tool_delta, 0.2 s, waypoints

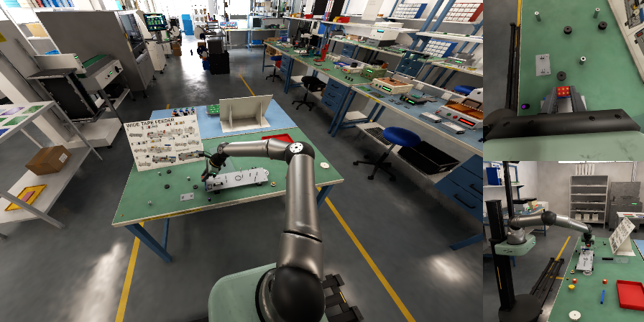R -211 689 581, -58 81 -10, -18 -1 98, 25. Base. Camera 1565, 0 70 72, 100 0 0

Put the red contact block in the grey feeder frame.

R476474490503500498475
